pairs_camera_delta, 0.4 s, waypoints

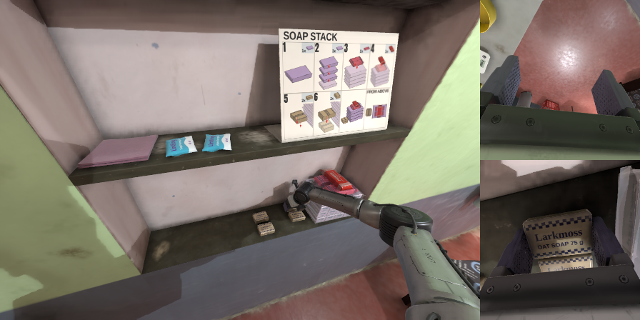R 287 252 871, -8 61 79, 97 -12 19, 73. L -506 317 75, 0 84 54, 74 -37 57, 94. Head -42 33. Camera 716, 0 -84 -54

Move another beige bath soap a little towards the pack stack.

R: position x=+0 y=+9 z=+6 rotation rx=+0.1 ry=+0.0 rz=+0.0 grip=+15
